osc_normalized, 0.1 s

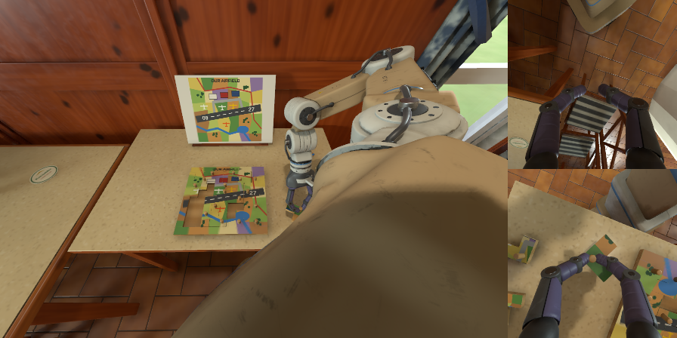R 102 -353 80, -35 24 -90, 52 85 3, 6, tips 0 -12 146, 0 11 146. L 280 372 148, 0 0 -100, -87 49 0, 18, tips 0 17 146, 0 -17 146. Base. Head -51 52. Camera 65 -60 611, 39 -48 -79, -78 -63 0

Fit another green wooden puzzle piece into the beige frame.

[0.115, 0.046, -0.001, 0.013, 0.012, 0.259, 1.00, 0.000, 0.000, 0.000, 0.000, 0.000, 0.000, 0.000, 0.000, 0.000, 0.000, 0.000, 0.000, 0.71, 0.000, 0.000, 0.000, 0.000, 0.000, 0.000, 0.000, 0.000, 0.000, 0.000, 0.000]
